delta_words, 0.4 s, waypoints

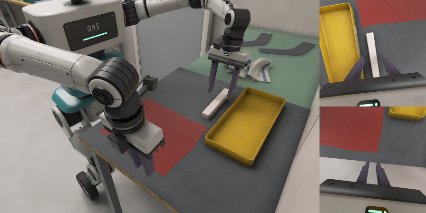R -50 423 307, 10 99 12, 76 0 -65, 26. L 214 451 650, -9 99 -11, -79 0 62, 65. Base. Camera 514, -2 62 78, 100 3 0

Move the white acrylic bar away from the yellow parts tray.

R right 0 tipaway 0 L left 1 down 36 away 2 tipaway 0 B500500500
